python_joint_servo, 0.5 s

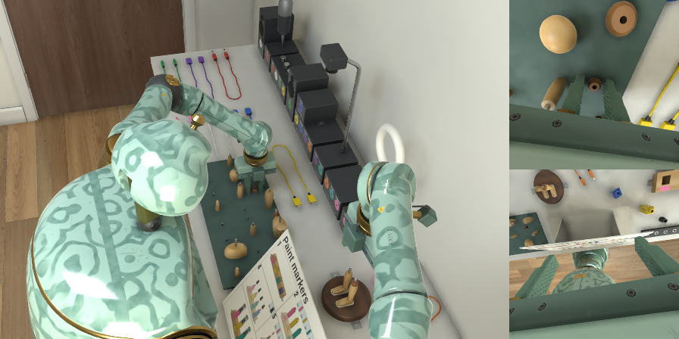R joints 136 33 -101 103 -94 115 -150, 412 -131 455, 0 0 -100, 0 -100 0, 110. L joints 75 66 -104 83 102 -65 -57, 433 465 22, 0 0 -100, 100 -8 0, 27. Torso joints 338. Base. Camera 1 -618 1322, 26 64 -72, 94 -33 4
right.servo_j([2.372, 0.574, -1.761, 1.796, -1.642, 2.010, -2.624])
right.gripper.move(0.110)
left.servo_j([1.317, 1.160, -1.817, 1.451, 1.784, -1.133, -0.999])
left.gripper.move(0.027)
torso.move(0.338)
base.move(0.000, 0.000, 0.000)

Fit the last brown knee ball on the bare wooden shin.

left.servo_j([1.316, 1.157, -1.817, 1.448, 1.785, -1.134, -0.999])
left.gripper.move(0.000)
